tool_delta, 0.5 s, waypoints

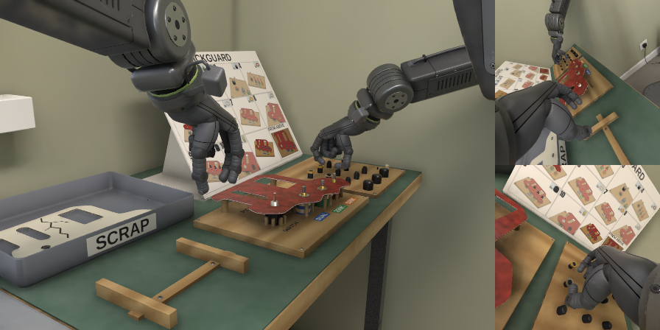R 172 247 887, -7 100 2, -70 -6 71, 14, tips 14 21 91, 14 58 92, 6 37 62, -8 34 55, -18 33 50. L -38 164 532, 0 100 0, -52 0 -85, 40, tips 13 -13 104, 20 -66 105, 6 -65 105, -8 -34 56, -18 -33 50. Base. Camera 273, 0 26 96, 100 -1 0

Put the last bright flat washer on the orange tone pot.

R497500520499496504501t500500500i500501500m500500499r500500499l501500500 L500500500500500500499t500500500i500501500m500499500r499500500l500500500 B500500500
